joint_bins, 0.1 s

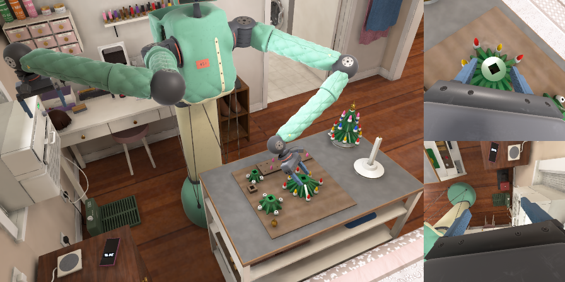R joints 103 10 68 118 69 101 48, 290 -752 1393, 0 0 -100, 0 -100 0, 110. L joints 78 36 -117 113 25 -87 125, 722 158 871, 63 33 -71, 46 -89 0, 72. Torso joints 817. Base. Camera 1425 -605 1977, -70 31 -65, 47 88 -9

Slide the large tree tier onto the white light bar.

128 128 128 128 128 128 128 255 128 128 128 128 128 128 128 77 128 128 128 128
